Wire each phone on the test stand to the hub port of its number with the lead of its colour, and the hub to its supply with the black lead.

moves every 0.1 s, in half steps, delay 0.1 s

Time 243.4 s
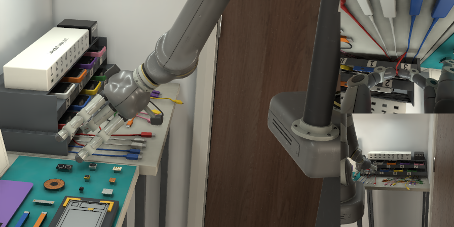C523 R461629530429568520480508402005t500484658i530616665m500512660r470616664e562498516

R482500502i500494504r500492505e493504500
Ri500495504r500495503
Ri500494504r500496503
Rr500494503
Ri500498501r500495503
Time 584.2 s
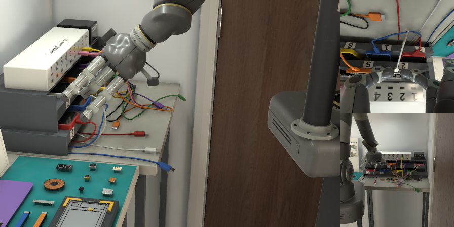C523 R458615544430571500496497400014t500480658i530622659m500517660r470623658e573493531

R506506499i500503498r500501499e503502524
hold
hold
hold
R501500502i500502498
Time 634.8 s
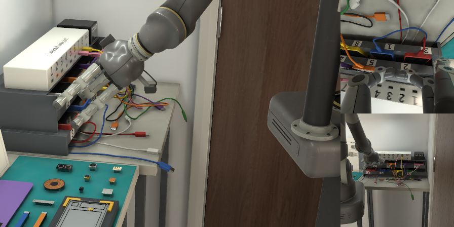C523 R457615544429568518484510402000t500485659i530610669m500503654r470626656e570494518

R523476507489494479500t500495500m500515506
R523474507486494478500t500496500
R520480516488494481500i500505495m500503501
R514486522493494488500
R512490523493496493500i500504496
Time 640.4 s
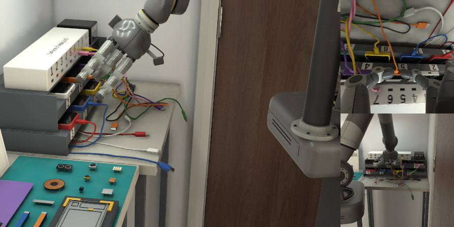C523 R461614572435576497498495400015t500480658i530623658m500518660r470624657e580498560

R510482496502502485500e484480437
R511480495503502482500e485482434
R518478496501508476500e487486435
R525474494499512472500e491488440
R528472492498516471500e493490450
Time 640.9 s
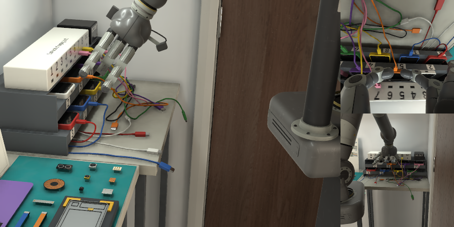C523 R466609571450587501492496400015t500480658i530624657m500518660r470625657e578493544

R543476482490534473500
R564480470481560477500
R575486458475576483500
R572490453473582486500
R565500452472582489500
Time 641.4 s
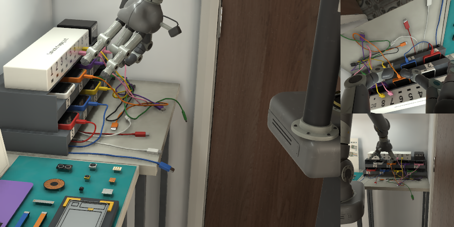C523 R483604563469595505439484422015t500480658i530625657m500518660r470625657e585489532

R555506452476580492500
R547510451479578492500
R539514452481576493500
R532516454483574492500
R525516456487572491500
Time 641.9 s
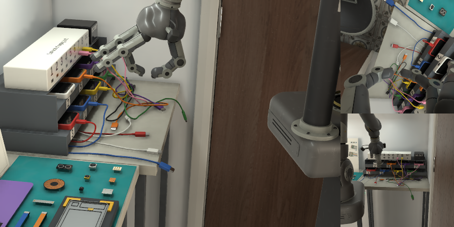C523 R495607550479598506403480488015t500480658i530625657m500518660r470625657e591487527

R518520461494568490500
R512522462496564490500
R506524461499566487500
R500528458501574478500
R491534456500582474500e410530481
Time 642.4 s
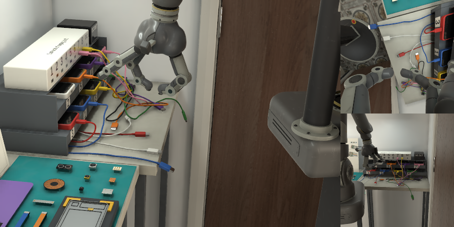C523 R499613539498599511415492552015t500480658i530625657m500518660r470625657e582489524

R484540460496584472500e401540482
R480544468493580474500
R475548483489570479500
R471548492488560484500
R475540497489548490500
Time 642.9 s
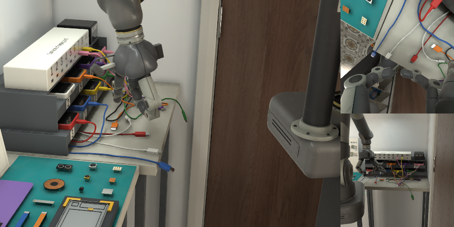C523 R493625531525597496471511595015t500480658i530625657m500518660r470625657e557501523

R483530499491536494500
R493516500494518499500
hold
hold
R500498500500500500500
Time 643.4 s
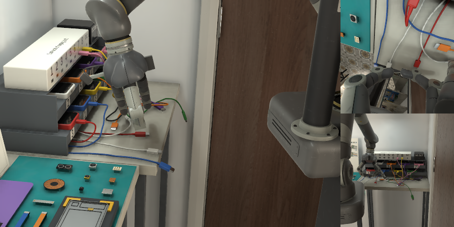C523 R491629531526596488488515598015t500480658i530625657m500518660r470625657e552505525

hold
hold
R502514499
R502528499
R500530500
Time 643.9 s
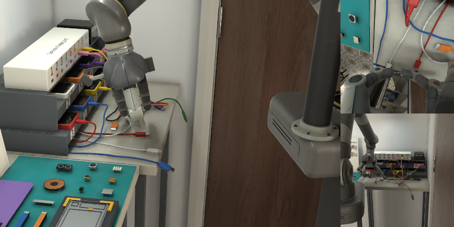C523 R491632531526596488488515598015t500480658i530625657m500518660r470625657e550506525

R500520500
R500510500
R503502501
R509500499
R516500499
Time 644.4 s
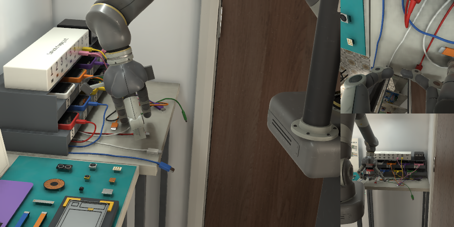C523 R492635531526596488488515598015t500480658i530625657m500518660r470625657e549507525

R522500498
R527500497
R532500494
R532498491
R533498489
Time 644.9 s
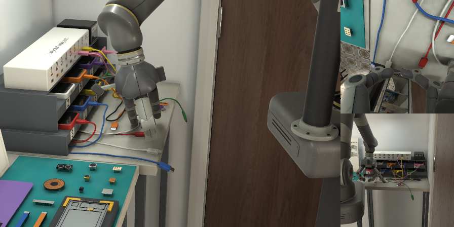C523 R499635530526596488488515598015t500480658i530625657m500518660r470625657e554503524

R531500485
R528500480
R523500476
R516500476
R512500478
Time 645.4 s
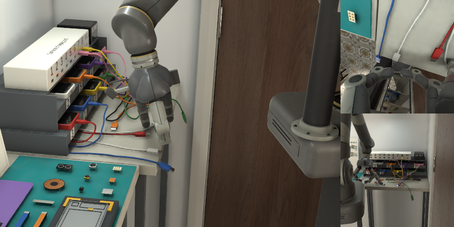C523 R506635524526596488488515598015t500480658i530625657m500518660r470625657e558500523

R510500482
R506496487
R501480497500498500500
R497466514503496501500
R498474542507488503500
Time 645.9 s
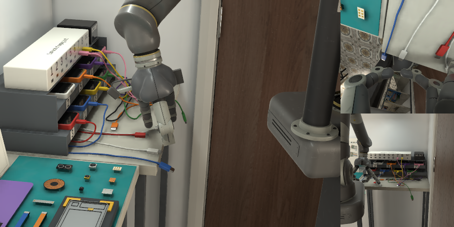C523 R507631523526596490486514598015t500480658i530625657m500518660r470625657e562498522

R499492567512480504500
R499504578516476507500
R501506580516476507500
R504504571513478506500e506496499
R502502560513480506500
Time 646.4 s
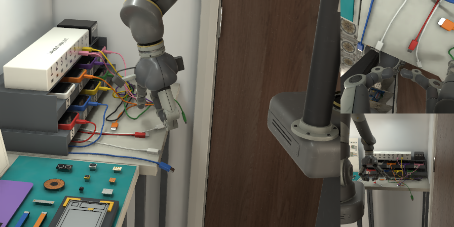C523 R507631543521598506466501594015t500480658i530625657m500518660r470625657e564497523

R500502545510486505500
R501502535508490505500
hold
R500500504
hold
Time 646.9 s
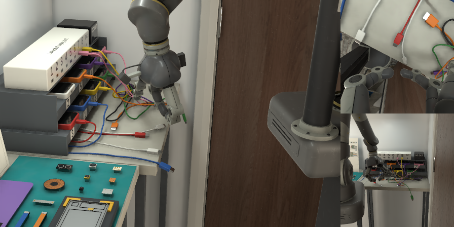C523 R507632551517598513458495591015t500480658i530625657m500518660r470625657e565496524

hold
R500500500501488502500t500505500m500495500
R498502501499476503500
R496506500498470504500t500505500m500495500
R490510504496468505500t500504500m500495500
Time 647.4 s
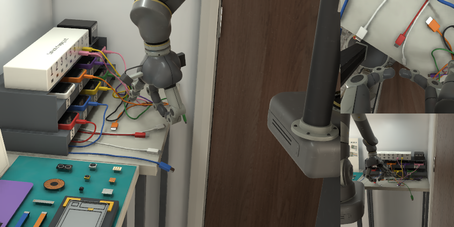C523 R506632551513598515445495583006t500484658i530625657m500513660r470625657e566496524

R482510509498476504500t500504500m500495500
R477510512499486503500t500504500m500495500
R479512511498492501500t500504500
R483510511498496501500t500504500
R491512508499498503500t500501499i500499501m500496498r500499500
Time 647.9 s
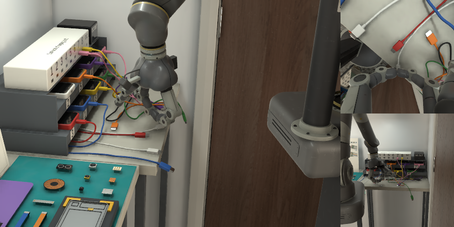C523 R501635554509599514434495575000t500488658i530625657m500509661r470625657e562498526

R497514502t500501498i500494505m500495497r500496503
R502512499t500501498i500493506r500494505
R502510499i500492506m500496498r500494505
R500510500t500502499i500492506r500494505
R500508500i500493505r500492506
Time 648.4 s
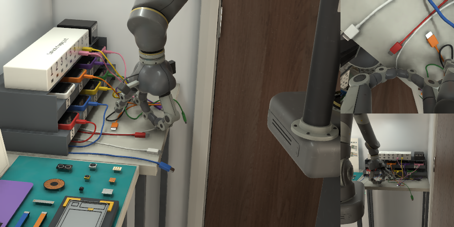C523 R500639554508599514434495575000t500488658i530616664m500507660r470618663e560499527

R500506500r500493505
R500506500t500507497m500489494r500496503
Rt500512493i500496503m500481488r500495503
Rt500514491i500492505m500477484r500492505
Ri500492505r500492505
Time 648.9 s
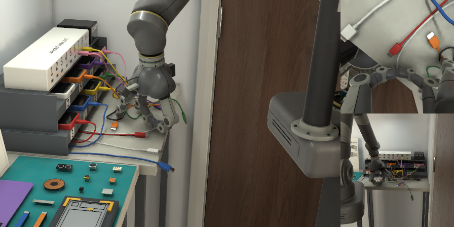C523 R500640554508599515434494575000t500489657i530611667m500506660r470609669e560500527

Ri500492505m500478485r500492505
Ri500492505r500492504
Ri500492505r500493503
Ri500492505r500494503
Ri500492505r500496502
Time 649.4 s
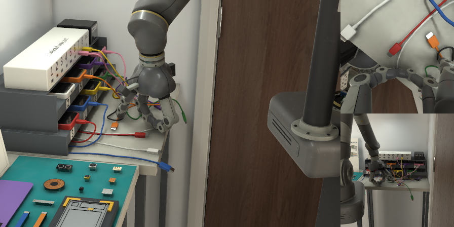C523 R500640554507599515434494575000t500489657i530608670m500506660r470598675e560499527

Ri500492505
Rr500498501
Ri500493504
hold
hold
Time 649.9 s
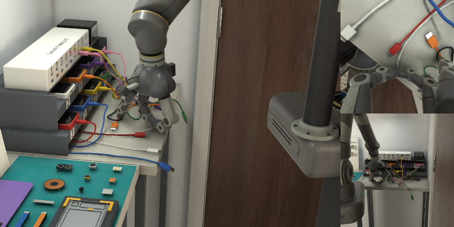C523 R500640554507599515434493575000t500489657i530607670m500506660r470595676e560499527

R503504498i500494503m500479485
Rt500508494i500501499m500486490r500509496
R502506499500500496500t500500498i500511492m500498497r500517491
R502506499501500494500t500495500i500515488m500507500r500521487
R500506500501500494500t500495501i500516488m500507501r500516489
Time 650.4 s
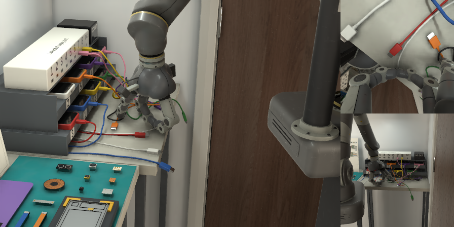C523 R500641554509598516434494575000t500488656i530616664m500508659r470610669e559500526

R498504501501500494500r500513490
Rt500498501i500504497m500505502r500510492
R501504502m500505502
hold
Rm500505503
hold
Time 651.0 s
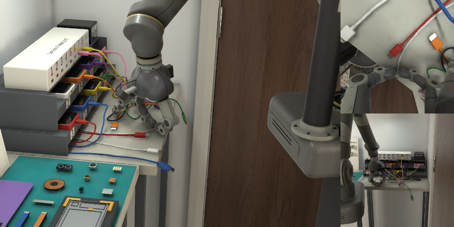C523 R500641554511598516434495575005t500484658i530625657m500513658r470625657e558501526

Rm500505504
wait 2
Rm500505505
R499504503500502500500
R498504504m500506505
R498504504500502500500
Rm500507505
hold
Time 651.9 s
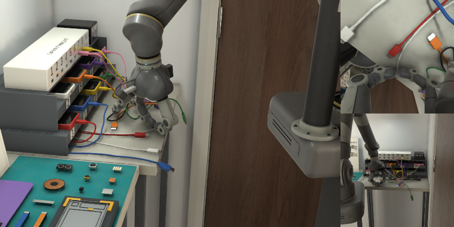C523 R499641554511598516435495576005t500484658i530625657m500513659r470625657e558501526

Rm500507505
Rm500507505
hold
Rm500507506
hold
Rm500507506
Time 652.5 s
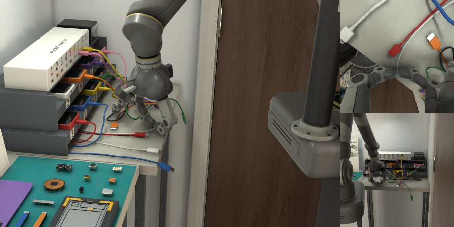C523 R499640554511598516435495576006t500484658i530625657m500513660r470625657e558501526

hold
hold
hold
Rm500501500
Rm500499499
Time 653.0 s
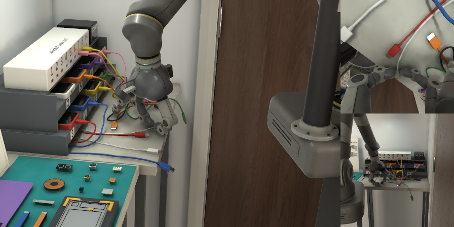C523 R499641554511598516435495576011t500484658i530625657m500518663r470625657e557501526

Rm500498498
Rm500497498
R500498500m500497498
R500494500
R500490500m500498499
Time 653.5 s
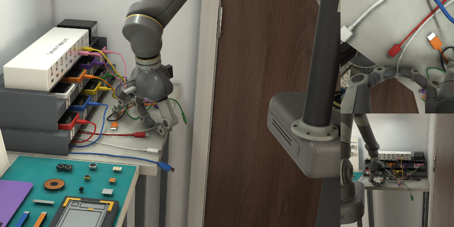C523 R499641554511598516435495576008t500484658i530625657m500515661r470625657e558501526

R499490498
hold
hold
hold
Rt500497500m500503500
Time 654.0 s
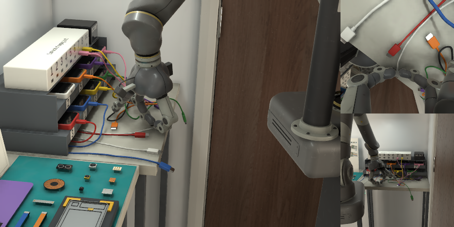C523 R499639554511598516435495576007t500484658i530625657m500514660r470625657e558501526

hold
Rm500502500
Rt500499500
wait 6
R501500502t500501500m500499500
R501500502501500502500t500503499i500498502m500495498r500498501
Rt500504500i500499500m500496500r500499500
R500500500t500503499i500499501m500496498r500499500
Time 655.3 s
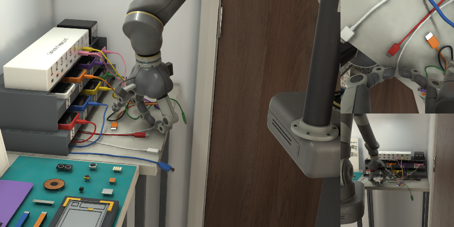C523 R499640554511598517435494576007t500483657i530624658m500513659r470623658e558500526

Rt500506497i500496503m500491495r500495504
Rt500499500i500503497m500499500r500501499
R500502500t500502499i500500499m500496499r500499502
R500504500t500499502i500504497m500504503r500504497
R500506500
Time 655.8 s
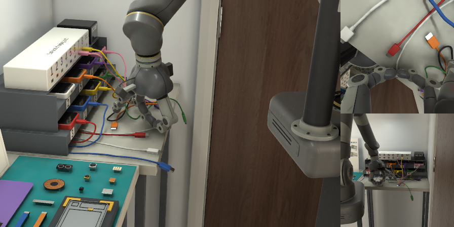C523 R499640554511598517435494576000t500486657i530623658m500509658r470624658e558501526

R500506500503500501500m500504502
R500506500r500503497
R502508499t500499501
hold
Rt500498502m500501501
hold
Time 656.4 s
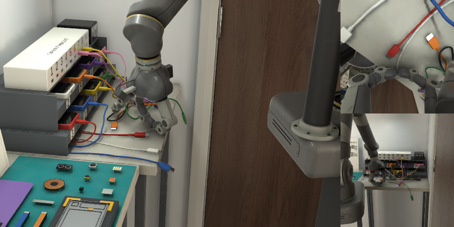C523 R499641554510598518435493576002t500486657i530625657m500512659r470622659e558501525

Rm500501502
Rt500497503
hold
Rm500502502
Rt500497503
Rt500495503m500504502
Rt500494504
Rt500493504m500505502
hold
Rt500499500m500505503
Rt500501499
Rt500502499m500505504
Rt500502499
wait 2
Rt500505499m500498502r500502498
R501506502m500497502
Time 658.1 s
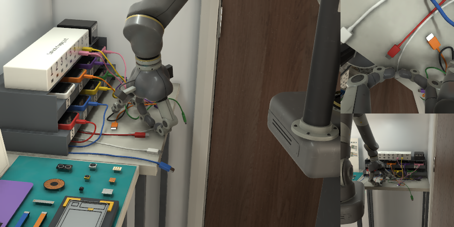C523 R499641554510598518435493576007t500483658i530625657m500514659r470622659e558501525

Rt500505499m500497501
Rt500500499m500497502
R501504502m500497502
R501504502t500499500m500497502
Rm500497502
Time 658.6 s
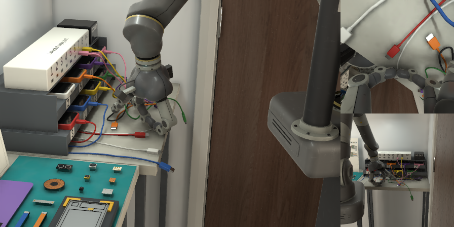C523 R499641554510598518435493576000t500485658i530625657m500508658r470622660e557501525

Rm500497502
Rm500497502
Rt500501499m500501501
Rt500507497i500497502m500494497r500501499
Rt500512493i500494505m500486491r500498502
Rt500516491i500493506m500480487r500494505
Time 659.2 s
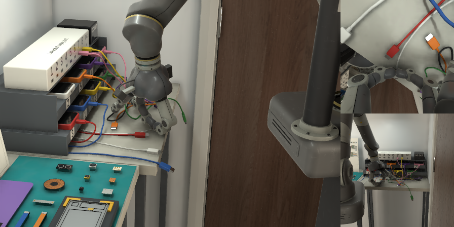C523 R499641554510598518435493576000t500485658i530623658m500504658r470621660e557501525

Rt500515491i500492506r500492506
Ri500492506r500491507
Ri500492506r500493505
Ri500492506r500493504
Rr500496502
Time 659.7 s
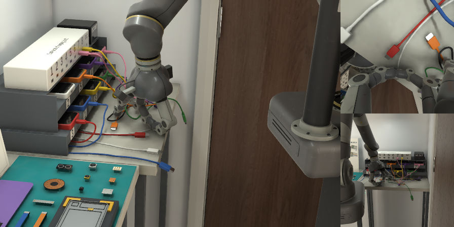C523 R499641554510598518435492576000t500487658i530616664m500504658r470611668e557501525

R503500501i500492505r500495503
R504494500i500492505r500493504
R503488498i500492505r500492504
R502482499502498499500t500514491i500492505r500495503
R500476496507498500500i500492505r500496502
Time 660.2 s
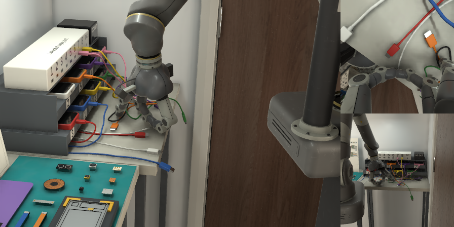C523 R499639554510598518435492575000t500487658i530609669m500504658r470600674e559500525

R501472490511498503500i500492505r500496502
R503476489510498501500i500492504r500497501
Ri500493503r500498501
Ri500495502r500498501
R498502501500500500500t500510493i500491504m500486491r500493503
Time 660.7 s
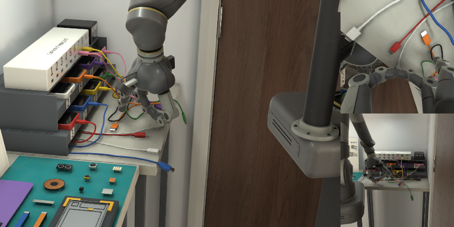C523 R499634553508596525434487574000t500487658i530597675m500504658r470597676e562498521

R499500498t500506496i500491504m500491495r500491504
Rt500502498i500491504m500497499r500491504
Rt500499499m500502501r500496501
R501500502t500498499i500501499m500504501r500502499
R503504505497500499500t500496499i500517492m500508501r500516492
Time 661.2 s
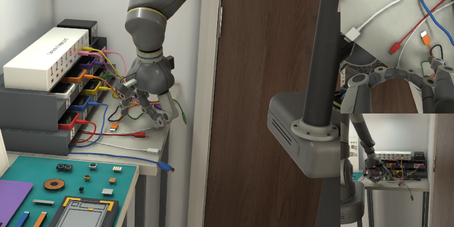C523 R499634553508596525434487574000t500485658i530587680m500506659r470587680e562498521

R505506508493502497500t500493500i500530483m500512501r500530483
R504506510492502498500i500532480m500512501r500524486
R501504506494500499500m500508501r500516490
R502502503497500499500t500498500i500512491r500512491
Ri500504497m500501500r500509493
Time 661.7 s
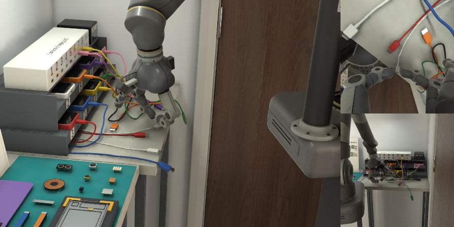C523 R500635555510597520434491575017t500479657i530621660m500519660r470616664e561499524

Rt500501500i500503498m500499500r500507494
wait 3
Rm500499500
hold
hold
R498508504503496508500
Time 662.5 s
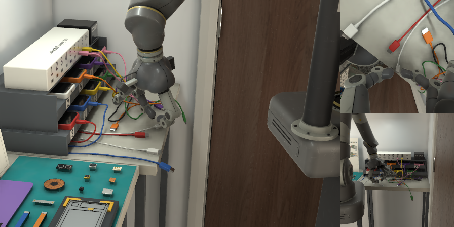C523 R500635555510597520434491575015t500479657i530625656m500518660r470624657e561499524

R493516507507492515500
R494518506508494516500
R498518501509496514500
R502514499
R502508499
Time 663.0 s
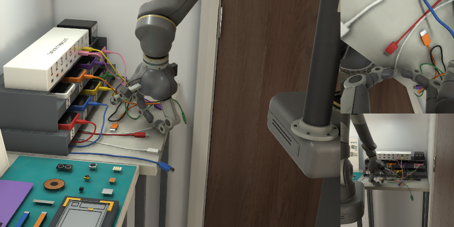C523 R499640556498597526432480571015t500479657i530625657m500518660r470624657e562498522

R501504502
hold
hold
hold
hold
R502500499498506501500t500504500m500495500
